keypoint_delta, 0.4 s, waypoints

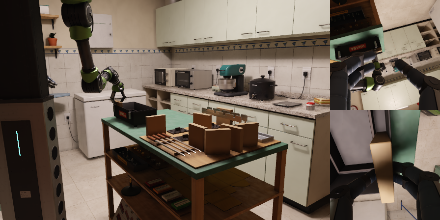R -351 318 1836, -7 99 8, -85 -2 -53, 19, tips 0 -19 144, 12 17 146, -12 18 146. L -730 149 1656, 59 60 55, -43 -34 84, 33, tips 0 26 146, 12 -25 147, -12 -25 147. Base. Camera 440, 0 20 98, 100 2 0

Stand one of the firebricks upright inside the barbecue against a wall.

R500501500503500502495500497t500497500i500502500m500502500 L500500500t500500500i500500500m500500500 B500500500
